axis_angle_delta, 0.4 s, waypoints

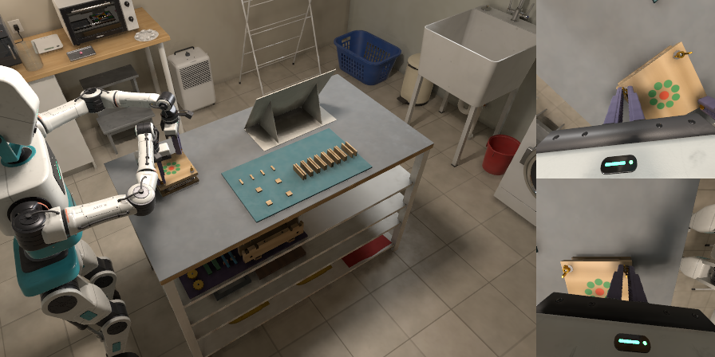R 460 47 939, -1 0 -100, -100 9 1, 11. L 590 190 939, 1 0 -100, -42 -91 -1, 11. Base. Camera 331 -1210 2132, 31 63 -72, 88 -47 -4

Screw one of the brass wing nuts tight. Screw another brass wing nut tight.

right position: 0.1 0.1 0.0; gripper: 4.2
left position: 0.0 -0.1 0.0; rotation: 0.55 0.84 0.00 0.5; gripper: 4.2
base: 0.0 0.0 0.0
